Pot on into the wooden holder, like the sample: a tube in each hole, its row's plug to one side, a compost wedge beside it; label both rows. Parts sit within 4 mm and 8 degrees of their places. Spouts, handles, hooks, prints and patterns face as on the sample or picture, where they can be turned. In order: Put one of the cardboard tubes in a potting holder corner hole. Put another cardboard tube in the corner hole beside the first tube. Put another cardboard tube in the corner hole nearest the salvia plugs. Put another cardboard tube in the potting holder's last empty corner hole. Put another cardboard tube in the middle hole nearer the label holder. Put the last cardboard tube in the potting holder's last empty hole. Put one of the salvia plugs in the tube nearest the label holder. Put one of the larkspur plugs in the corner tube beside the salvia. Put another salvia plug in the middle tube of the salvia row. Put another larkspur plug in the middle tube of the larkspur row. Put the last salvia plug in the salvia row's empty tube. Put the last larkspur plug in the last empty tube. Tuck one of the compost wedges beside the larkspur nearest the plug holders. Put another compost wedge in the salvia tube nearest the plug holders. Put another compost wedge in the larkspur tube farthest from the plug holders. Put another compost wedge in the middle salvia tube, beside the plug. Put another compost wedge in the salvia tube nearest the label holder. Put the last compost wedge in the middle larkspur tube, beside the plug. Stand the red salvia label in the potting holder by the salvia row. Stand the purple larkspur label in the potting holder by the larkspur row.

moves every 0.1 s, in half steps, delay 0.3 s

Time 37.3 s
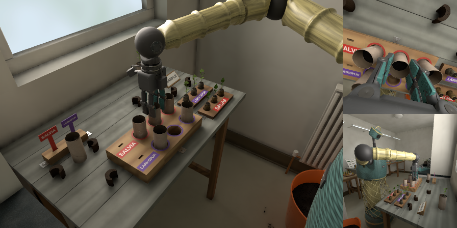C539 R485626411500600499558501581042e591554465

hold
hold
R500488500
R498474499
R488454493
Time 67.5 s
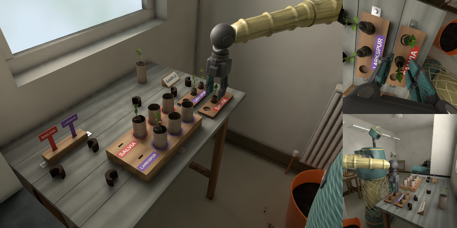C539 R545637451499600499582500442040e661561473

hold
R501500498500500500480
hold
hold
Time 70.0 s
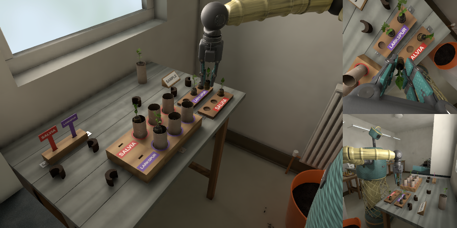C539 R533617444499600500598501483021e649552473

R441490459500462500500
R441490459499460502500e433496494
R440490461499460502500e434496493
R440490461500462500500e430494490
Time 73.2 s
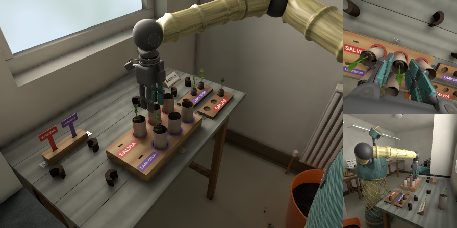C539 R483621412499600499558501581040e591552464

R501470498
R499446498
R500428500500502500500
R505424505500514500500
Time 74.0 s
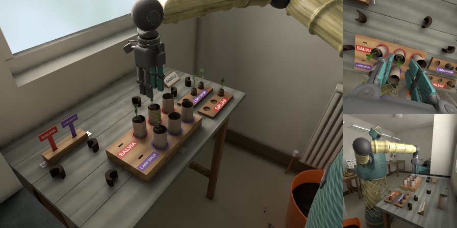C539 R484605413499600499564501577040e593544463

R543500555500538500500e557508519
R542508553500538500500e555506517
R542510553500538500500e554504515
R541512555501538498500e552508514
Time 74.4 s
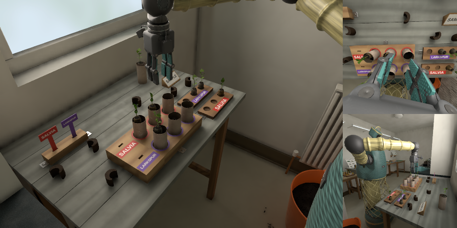C539 R492600423499600500583501556040e602541466

R541514555501538498500
R540516552500538500500
R540514552500538500500
R542516553500538500500
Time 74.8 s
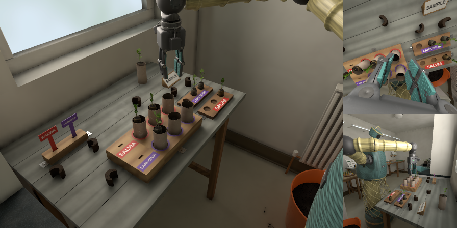C539 R500602433499600500594501534040e614543469

R542518553500538500500
R540520552500538500500
R540520552501538498500e548516507
R538524552501538498500e546518506
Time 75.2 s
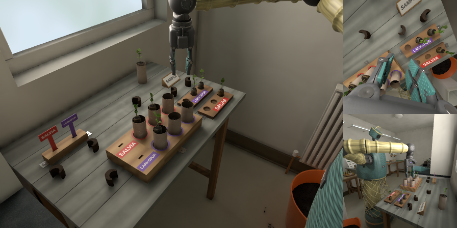C539 R510606446499600499600501503040e626545471

R536528549500538500500e542520505
R536536545500538500500
R533544540501538498500
R523552529502538499500
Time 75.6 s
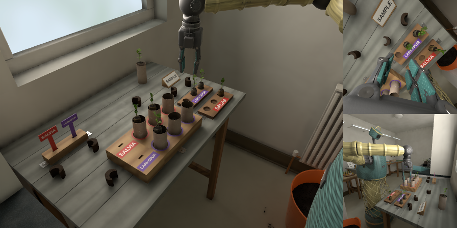C539 R518611457499600499597500474040e636548473

R514560518502536501500
R507568506500522500500
R502566501500508500500
R498550499
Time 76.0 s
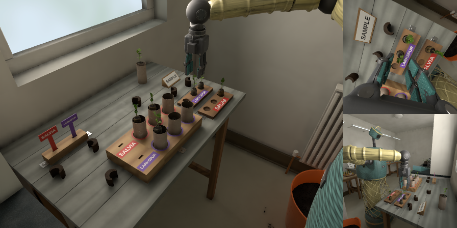C539 R524621465499600500585500448040e643552474

R499532498
R501514498
R501502498
hold
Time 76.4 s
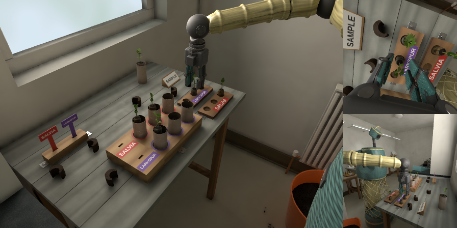C539 R525634466500600499582500442040e643556474

hold
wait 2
R498512499
R496524499e495518503
R499526498e499514502
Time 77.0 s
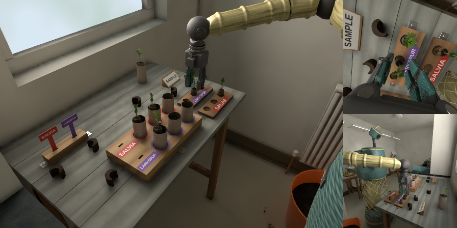C539 R525635466499600500582500442040e643557474

R501518498500502500500e498510501
R501508498e502504501
hold
hold
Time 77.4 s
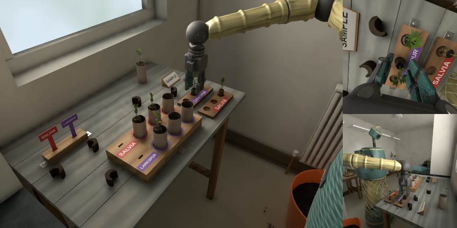C539 R524639466500600500582500442040e642559475

R498498499500500500480
hold
hold
hold
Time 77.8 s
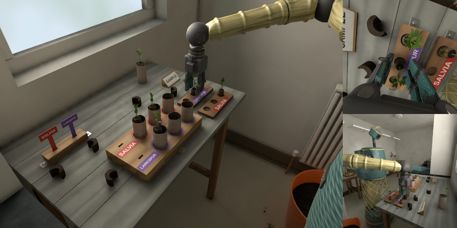C539 R525640466499600500581500442040e642560475

hold
hold
R501486498
R501470498500498500500
R497450495500488500500
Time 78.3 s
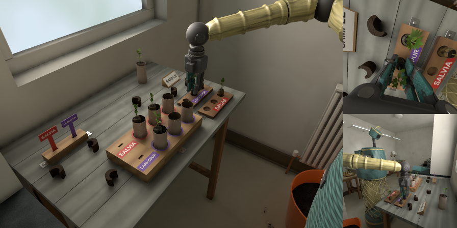C539 R524640466499600500581500442022e642560475

R497438489500476500500
R491434479500468500500
R489438470500464500500
R484448458500462500500
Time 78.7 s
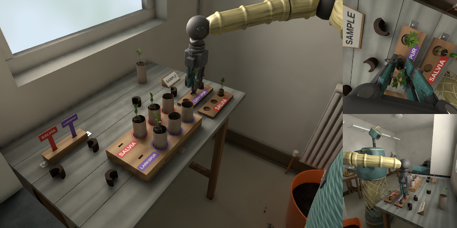C539 R524632465499600499585500447022e643557475

R482456450500460500500
R480464443501460498500e471490499
R479470440501462498500e469490498
R477478438500462500500
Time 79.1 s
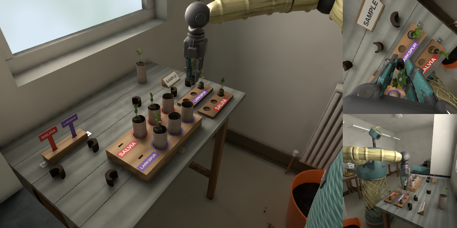C539 R522620458499600500596501471022e641552474

R477484438500460500500
R476486436500460500500
R476488434500462500500
R476488434500462500500
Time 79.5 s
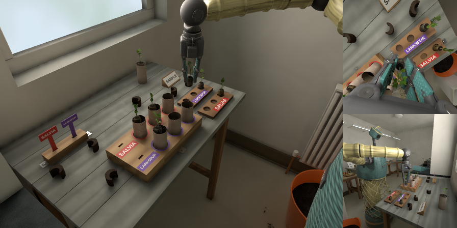C539 R517614445499600500600501500022e635549473

R476490436500462500500
R476490436498462499500e456498494
R476490436498462499500
R476492436500460500500
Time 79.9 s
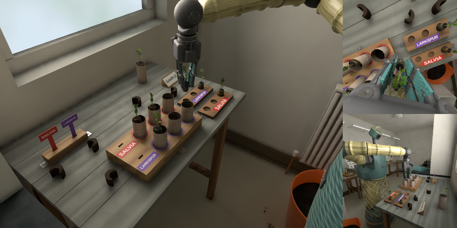C539 R512612431499600500596500529022e626546472

R478494434500460500500
R479494432500462500500
R476496434500462500500
R476500436500462500500
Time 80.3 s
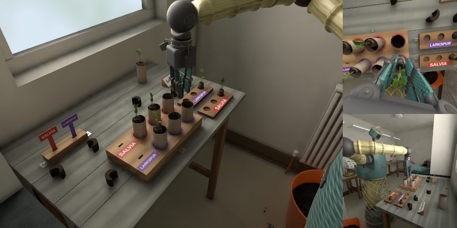C539 R507610418500600500583500556022e616545470

R478506442498466499500e455508490
R486514461498478501500
R493518480499490502500
R500510494500496500500
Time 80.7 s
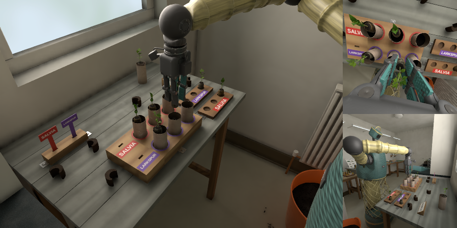C539 R503610405500600501567500575022e605543467

hold
hold
R500506500
R500514500
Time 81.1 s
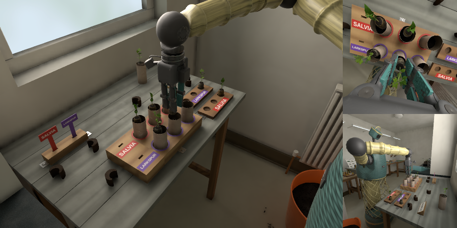C539 R501612400500600500558500582022e600545466

R500518500
R500520500
R500522500
R501524498
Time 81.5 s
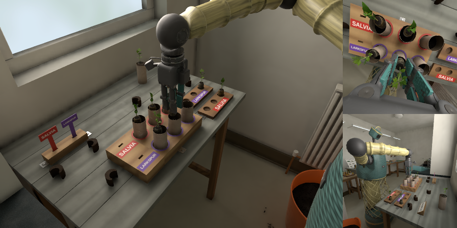C539 R501614400500600500558500582022e600546466

R501522498
R500516500500500500518
R500508500
hold
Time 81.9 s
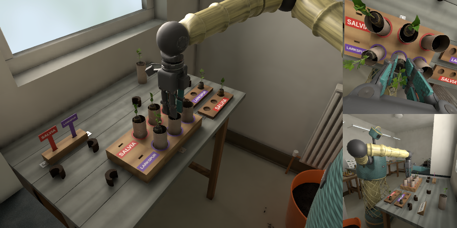C539 R501619400500600500558500581022e600548467

hold
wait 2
R500486500
R499470498
R499444498
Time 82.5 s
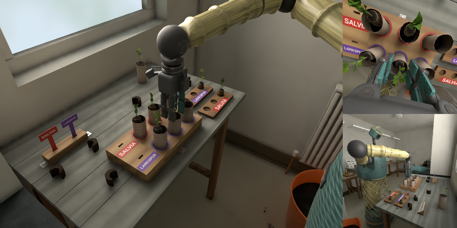C539 R501621400500600500558501581040e600549467

R502426501500502500500e511470497
R510422511500514500500e521472499
R519432522500528500500e533470501
R531452539500536500500e552478508
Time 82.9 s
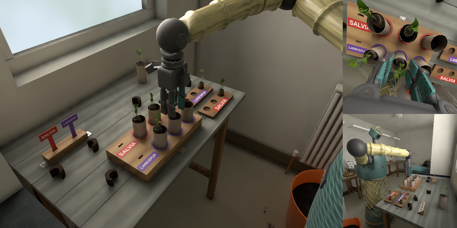C539 R501615400500600500558501581040e600545466

R544474553500538500500
R552492562500540500500
R553502564500538500500
R552508562501538498500
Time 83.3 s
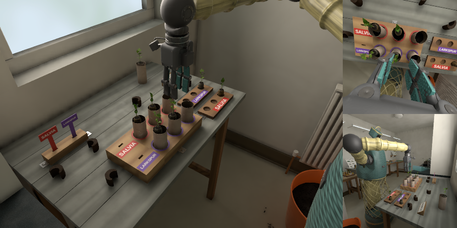C539 R505600404499600500571501570040e608540467

R550514561501538498500
R550516561500538500500e574520511
R552514562500538500500e574522510
R554514562501538498500e573522507
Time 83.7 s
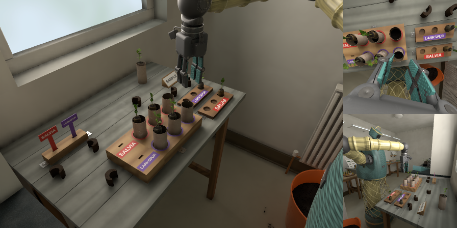C539 R516600418499600500588501547040e624540470

R552514562501538498500
R550516561500538500500
R550516561500538500500
R552516562501538498500
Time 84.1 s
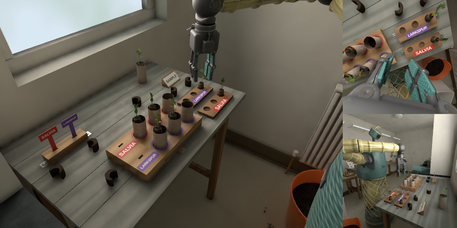C539 R527604431499600500598501520040e640545472

R550518561501538498500
R548522559500538500500
R548526559500538500500
R547532556502538501500
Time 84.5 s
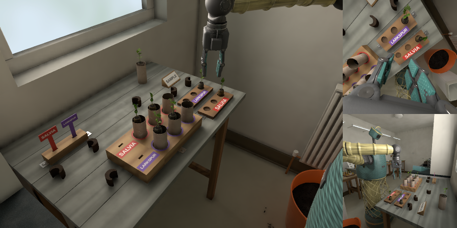C539 R537607443499600499600501495040e655549472

R542542551502538499500e549530495
R531556537501538498500e536532497
R520568524501536498500e521528499
R510572511500522500500
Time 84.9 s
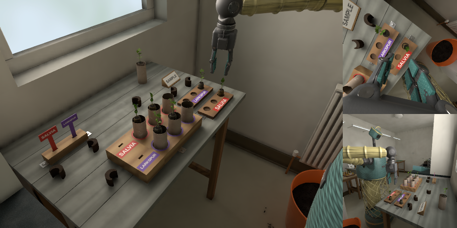C539 R548612456499600499594501467040e668554471

R504568501500508500500
R501552498
R499532498502500501500
R499514498
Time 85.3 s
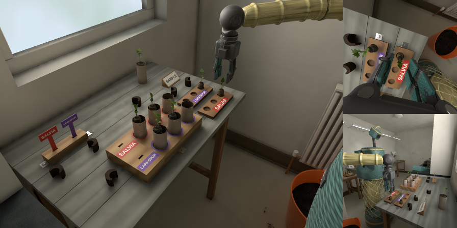C539 R554627464499600499582500443040e673560470

hold
hold
hold
R500512500
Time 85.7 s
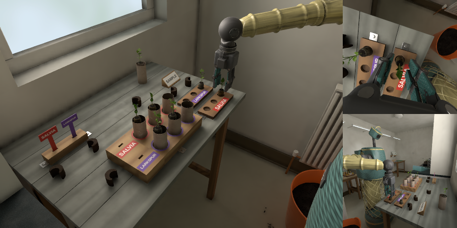C539 R554635464499600499581500442040e673562471

R500524500
R499526498
R499516498
R501508498
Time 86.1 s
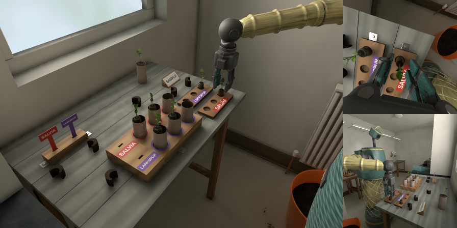C539 R554637464499600500582500442040e673562471

hold
hold
R498498499500500500480
hold
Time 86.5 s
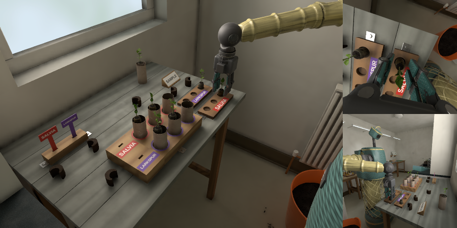C539 R554640464499600500582500442040e672563471

hold
R501500498
hold
hold
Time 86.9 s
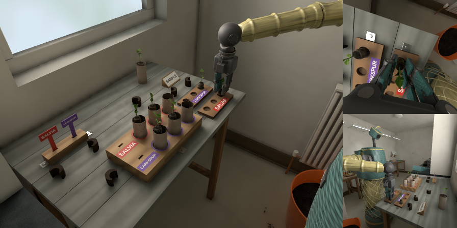C539 R554640464499600500582500442022e672563471

hold
R500486500
R498472499500498500500
R499452498500488500500
R495438497500478500500
R484434490500468500500
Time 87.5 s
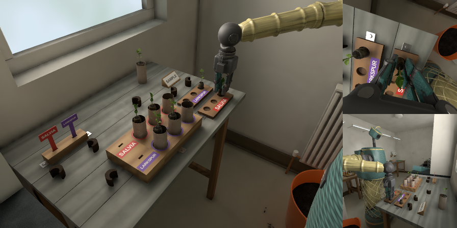C539 R554640464499600500582500442021e672563471

R472440482500464500500e472486505
R459454475501462498500e461482508
R452464471500460500500e446480508
R446470469500460500500
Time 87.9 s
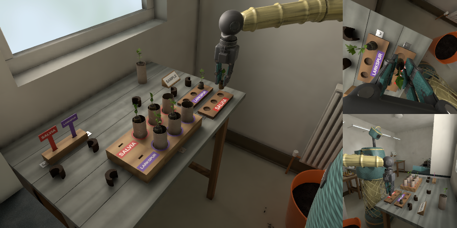C539 R553627463499600500589501455021e672559471

R445474467500462500500
R445480467502462501500
R443484464502462501500
R443486464500462500500
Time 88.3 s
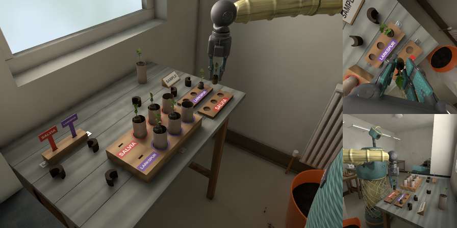C539 R543619457499600499598501483021e662555472

R443486464500462500500
R443486466500462500500
R443486464500460500500
R443488464499460502500e438498498
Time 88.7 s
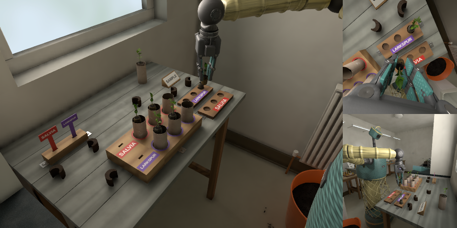C539 R531615450500600500599500511021e648550473

R443488464499462502500
R443488464500462500500
R441488465500462500500
R441492464500462500500
